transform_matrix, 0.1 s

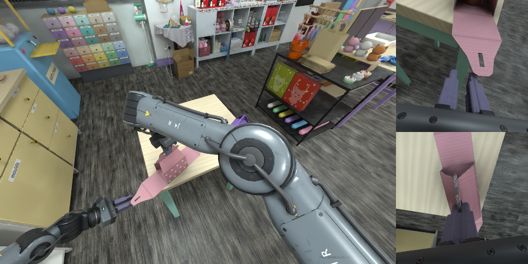R 570 80 163, 0 0 -100, -78 -63 0, 4. L 442 274 -21, 46 -70 -55, -84 -55 0, 18. Base. Camera 236 -9 669, 64 -8 -77, -12 -99 0
right matrix: 0.632 -0.775 0.000 0.570 -0.775 -0.632 -0.001 0.080 0.001 0.001 -1.000 0.163; gripper: 0.004
left matrix: 0.298 -0.837 0.459 0.442 -0.458 -0.547 -0.701 0.274 0.838 -0.002 -0.546 -0.021; gripper: 0.018
base: 0.000 0.000 0.000

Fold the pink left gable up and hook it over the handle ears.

right matrix: 0.555 -0.832 0.000 0.570 -0.832 -0.555 -0.001 0.080 0.001 0.001 -1.000 0.163; gripper: 0.006
left matrix: 0.298 -0.837 0.459 0.442 -0.458 -0.547 -0.701 0.274 0.838 -0.002 -0.546 -0.020
